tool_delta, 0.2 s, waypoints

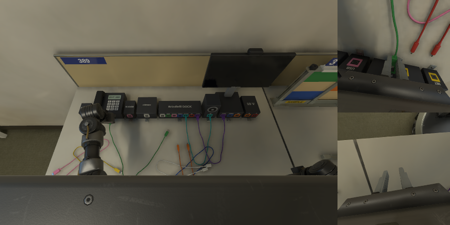R 530 754 80, 0 100 1, -99 0 -17, 30. L -334 788 394, 0 96 27, -100 0 -1, 13. Base. Head 0 60. Camera 830, 0 87 50, 100 0 0

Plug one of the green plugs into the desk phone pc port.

R500500500500500500500 L494500502500500499487 B500500500 E500499
